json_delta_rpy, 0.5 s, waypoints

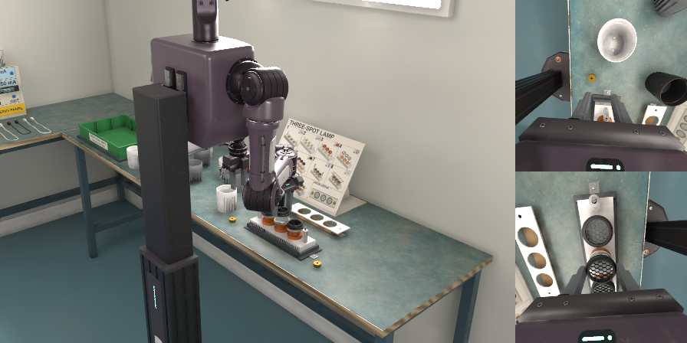R 341 -13 117, 0 0 -100, -100 -1 0, 56. L 315 198 149, 0 0 -100, 100 2 0, 38. Base. Camera -851 -1292 1018, 59 70 -40, 76 -64 0

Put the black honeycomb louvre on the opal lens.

{"right": {"position": {"x": 0.4, "y": 0.6, "z": -8.1}, "rotation": {"roll": 0.1, "pitch": 0.0, "yaw": 0.0}, "grip": 0.44}, "left": {"position": {"x": -0.4, "y": 0.3, "z": 0.4}}}
